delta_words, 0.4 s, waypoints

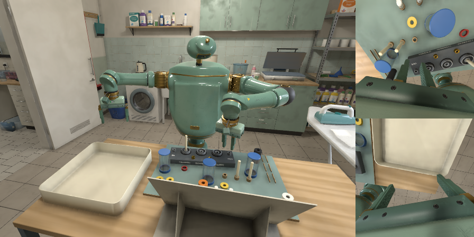R -325 388 875, -1 100 -1, -98 -1 -21, 110. L 231 447 720, 8 99 11, -80 0 60, 28. Base. Camera 1479, 0 40 92, 100 0 0

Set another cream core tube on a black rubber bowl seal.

R up 1 L right 47 down 16 near 36 tipaway 1 tipright 1 B500500500
